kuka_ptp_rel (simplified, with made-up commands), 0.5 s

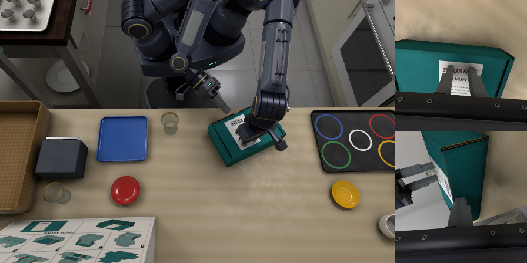R joints 103 -72 114 137 159 68 -31, 453 2 65, 78 49 -39, -42 -6 -91, 0. L joints -24 56 -4 57 -16 75 35, 590 26 83, 0 0 -100, 14 -99 0, 25. Torso joints 480. Base. Camera 834 -274 875, -37 17 -91, 32 94 5

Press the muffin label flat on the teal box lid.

R: PTP_REL {A1 2.20, A2 -0.68, A3 1.59, A4 -2.20, A5 0.79, A6 -0.30, A7 -0.86}
R: GRIP(0.2)
L: PTP_REL {A1 -2.34, A2 -7.11, A3 1.38, A4 14.80, A5 -1.60, A6 -6.38, A7 5.48}
